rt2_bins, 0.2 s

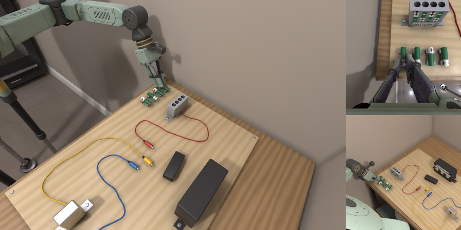R 763 105 28, 37 -33 -87, -66 -75 0, 13. Base. Camera 733 -494 530, 11 64 -76, 99 -6 9

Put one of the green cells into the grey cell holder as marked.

0 128 128 128 128 128 128 240 128 128 128
